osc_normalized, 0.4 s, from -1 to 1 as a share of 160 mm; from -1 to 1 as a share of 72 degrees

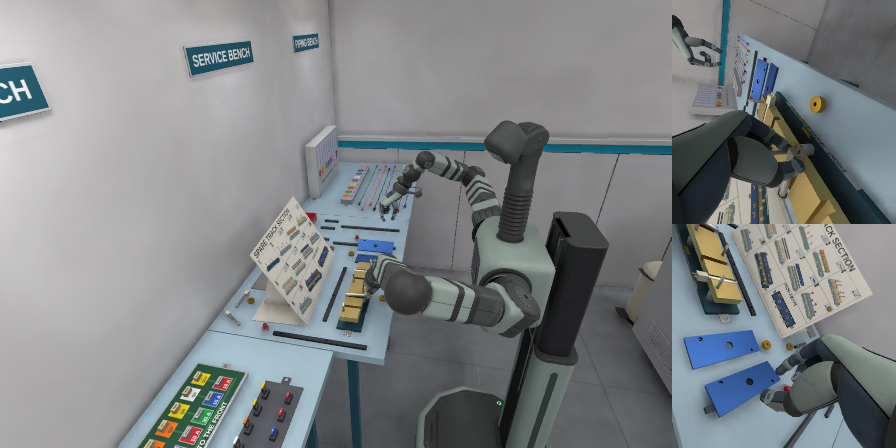R 429 -368 151, 0 0 -100, 90 44 0, 12, tips 13 22 105, 13 57 105, 5 37 62, -8 34 55. L 446 11 68, 41 0 -91, 0 100 0, 3, tips 14 -28 105, 13 -50 105, 5 -38 52, -9 -36 47. Base. Camera 268 927 842, 25 -84 -48, -97 -25 -6

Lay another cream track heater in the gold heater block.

[0.000, 0.000, 0.000, 0.000, 0.000, 0.000, 0.70, 0.000, 0.000, 0.000, 0.000, 0.000, 0.000, 0.000, 0.000, 0.000, 0.000, 0.000, 0.000, -0.004, 0.003, -0.069, 0.006, -0.032, 0.014, 1.00, -0.007, -0.003, -0.003, 0.000, 0.000, 0.000, 0.000, 0.000, 0.000, 0.000, 0.000, 0.000, 0.000, 0.000, 0.000]
